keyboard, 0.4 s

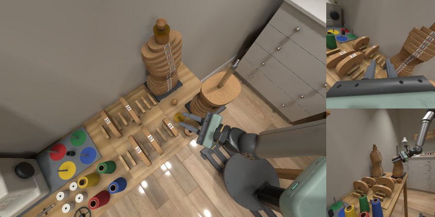R 68 528 146, -82 34 46, 30 -44 85, 26. Base. Camera 756, -2 94 34, 100 2 0

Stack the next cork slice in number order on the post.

> a41 f50 s51 k15 e15 j2
